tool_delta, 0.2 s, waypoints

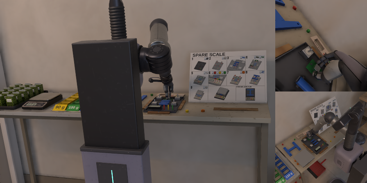R 138 522 1830, 0 100 0, 31 0 95, 23, tips 13 21 104, 20 56 106, 6 56 105, -9 36 47. Base. Camera 550, -2 25 97, 100 8 0

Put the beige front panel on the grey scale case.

R500500469500500501535t500480500i500522500m500521500r501498506
